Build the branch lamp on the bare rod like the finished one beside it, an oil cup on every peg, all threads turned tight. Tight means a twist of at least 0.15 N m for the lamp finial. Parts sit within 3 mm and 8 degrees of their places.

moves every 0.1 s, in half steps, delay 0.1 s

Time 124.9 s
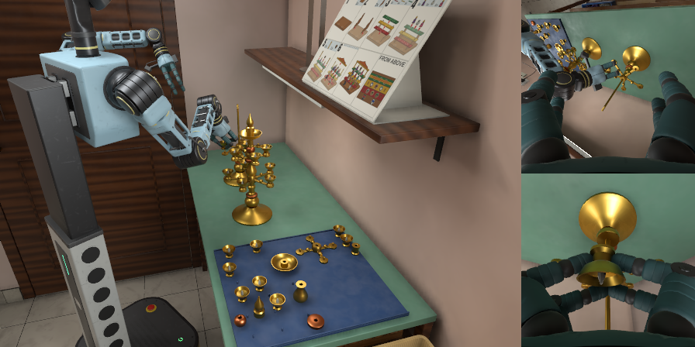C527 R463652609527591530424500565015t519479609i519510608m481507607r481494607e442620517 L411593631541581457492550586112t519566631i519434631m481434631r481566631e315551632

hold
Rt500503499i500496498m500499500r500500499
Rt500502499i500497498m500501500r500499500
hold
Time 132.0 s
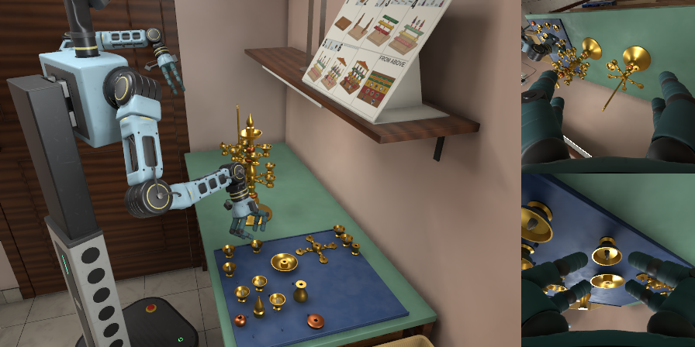C527 R493683491531591473565500576039t519473612i519527612m481527612r481473612e428620447 L411593631541581457492550586112t519566631i519434631m481434631r481566631e315551632

R506510492m500499500r500501500
R512520485t500503499i500496499m500496499r500504499
R519532481t500501500i500499500m500499500r500501500
R522540477t500502499i500497499m500497499r500503499
R522542479t500499500i500501500m500501500r500499500
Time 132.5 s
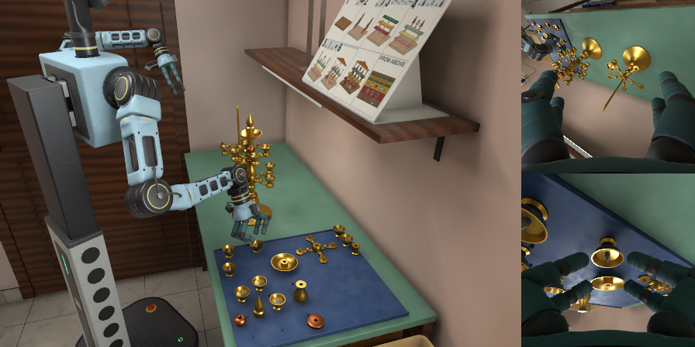C527 R494686489531591473565500576035t519474611i519526611m481525611r481475611e429620447 L411593631541581457492550586112t519566631i519434631m481434631r481566631e315551632

R519540481
R514530485t500499500i500501500
R510522488m500501500r500499500
R506512494
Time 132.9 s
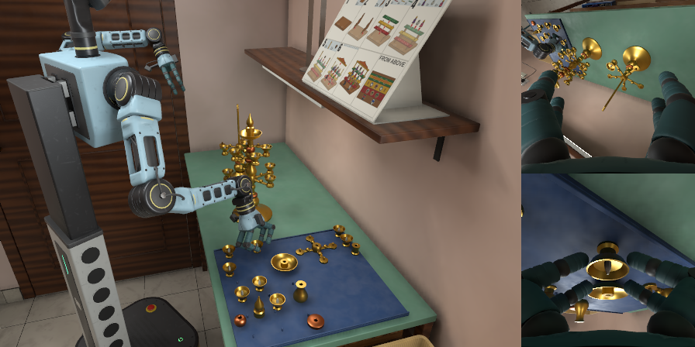C527 R498693486531591473565501576036t519474611i519526611m481526611r481474611e430621448 L411593631541581457492550586112t519566631i519434631m481434631r481566631e315551632

hold
R499502498
hold
hold
R501500497t500503498i500498498m500497498r500503498
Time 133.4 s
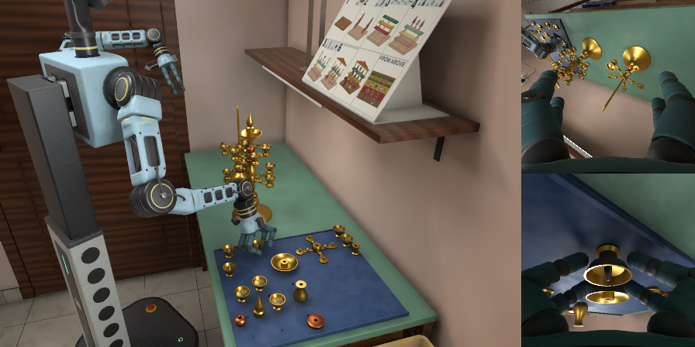C527 R499694485531591473565500576036t519473611i519526611m481526611r481474611e430621448 L411593631541581457492550586112t519566631i519434631m481434631r481566631e315551632

R503502497502498499500
Rt500503498i500498498
R501502497500496500500t500504499i500497499m500497499r500503499
Rt500505500i500496500m500495500r500505500
R500500500500496500500t500505500i500495500m500495500r500505500
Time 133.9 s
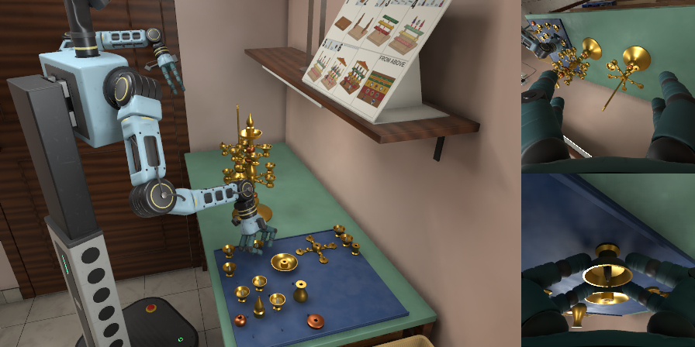C527 R499695485531591474564500576032t519476609i519524609m481524609r481476609e430621448 L411593631541581457492550586112t519566631i519434631m481434631r481566631e315551632

R500498500500496500500t500505500i500495500m500495500r500505500
Rt500505500i500495500m500495500r500505500
Rt500505500i500495500m500495500r500505500
Rt500505500i500495500m500495500r500505500
